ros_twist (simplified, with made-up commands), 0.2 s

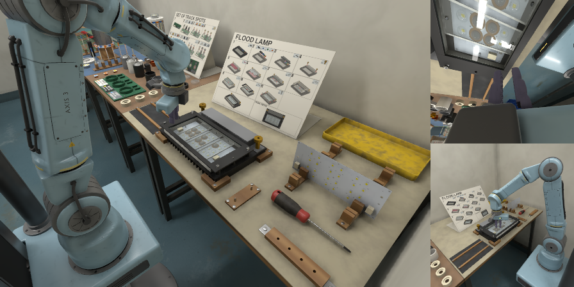R 404 131 102, -6 8 -100, -83 -55 1, 16. Base. Camera 99 -479 499, 48 63 -61, 78 -63 -3

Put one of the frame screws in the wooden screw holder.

twist: {linear: {x: -0.012, y: 0.145, z: -0.008}, angular: {x: -0.22, y: -0.14, z: -0.96}}
gripper: {position: 0.016}
cmd_vel: {linear: {x: 0.000, y: 0.000}, angular: {z: 0.00}}
